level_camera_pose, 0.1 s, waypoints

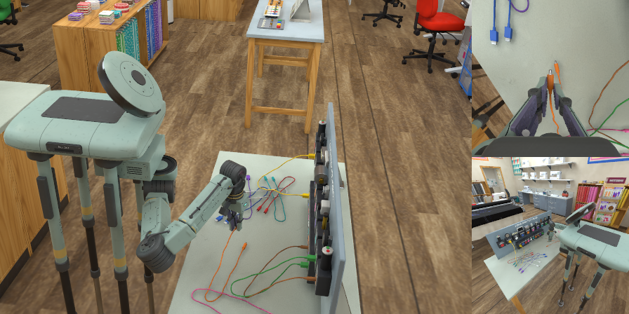R 42 1139 1417, 8 99 11, 84 -1 -54, 11. Base. Camera 1259, 2 52 86, 100 -3 0
R511785604508599511584499446011 B500500500

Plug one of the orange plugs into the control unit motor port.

R508754599517597514578496437000 B501500500
